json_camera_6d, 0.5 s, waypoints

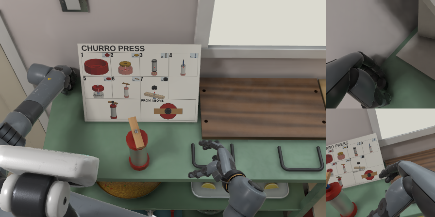R 106 151 1124, -70 11 70, 39 -76 52, 88, tips 17 -5 123, 28 99 125, 6 99 125, -13 40 66. L -371 -85 1499, 0 56 83, -25 81 -54, 36, tips 17 -20 123, 26 -73 125, 6 -73 125, -13 -40 67. Base. Camera 1223, 0 -55 -84
{"right": {"position": [0.106, 0.151, 1.124], "rotation": [-0.593, -0.638, -0.491, 0.393, -0.762, 0.515], "gripper": 0.088, "thumb": [0.017, -0.005, 0.123], "index": [0.028, 0.099, 0.125], "middle": [0.006, 0.099, 0.125], "ring": [-0.013, 0.040, 0.066]}, "left": {"position": [-0.371, -0.085, 1.499], "rotation": [0.969, 0.206, -0.138, -0.248, 0.805, -0.539], "gripper": 0.036, "thumb": [0.017, -0.020, 0.123], "index": [0.026, -0.073, 0.125], "middle": [0.006, -0.073, 0.125], "ring": [-0.013, -0.040, 0.067]}, "base": [0.000, 0.000, 0.000]}

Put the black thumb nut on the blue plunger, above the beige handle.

{"right": {"position": [0.106, 0.151, 1.124], "rotation": [-0.593, -0.638, -0.491, 0.393, -0.762, 0.515], "gripper": 0.088, "thumb": [0.016, -0.006, 0.123], "index": [0.028, 0.099, 0.125], "middle": [0.006, 0.099, 0.125], "ring": [-0.013, 0.041, 0.065]}, "left": {"position": [-0.371, -0.090, 1.496], "rotation": [0.969, 0.208, -0.136, -0.248, 0.812, -0.528], "gripper": 0.036, "thumb": [0.017, -0.020, 0.123], "index": [0.026, -0.073, 0.125], "middle": [0.006, -0.073, 0.125], "ring": [-0.013, -0.040, 0.066]}, "base": [0.000, 0.000, 0.000]}
